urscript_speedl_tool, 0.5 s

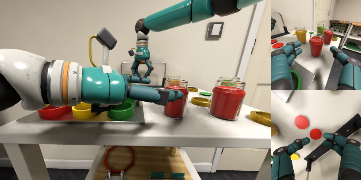R 34 53 492, 0 100 0, -70 0 72, 33, tips 0 -24 136, 12 27 137, -12 26 137. L 48 48 199, 86 16 48, 49 1 -87, 78, tips 0 49 145, 12 -47 147, -12 -47 147. Base. Camera 927, 0 25 97, 100 0 0

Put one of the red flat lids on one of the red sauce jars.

speedl(in_tool([-0.005, 0.005, 0.027, 0.01, 0.00, -0.10]), a=5) # right
rq_move(142) # right
set_thumb([0.000, 0.000, -0.001]) # right
set_index([0.000, -0.001, 0.001]) # right
set_middle([0.000, -0.001, 0.001]) # right
speedl(in_tool([-0.024, 0.000, 0.004, 0.00, 0.00, 0.00]), a=5) # left
rq_move(96) # left
set_thumb([0.000, 0.000, 0.000]) # left
set_index([0.000, 0.000, 0.000]) # left
set_middle([0.000, 0.000, 0.000]) # left
set_base([0.000, 0.000, 0.000])
